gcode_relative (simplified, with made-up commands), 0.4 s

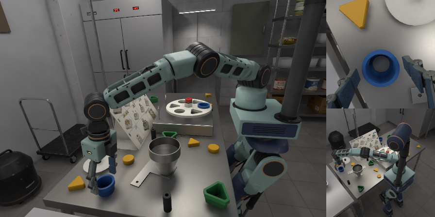R 582 438 57, 14 -2 -99, -16 -99 0, 84. Base. Camera 257 839 502, 22 -90 -38, -98 -21 -6

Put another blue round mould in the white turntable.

G91 G1 X-0.2 Y-0.1 Z-4.1
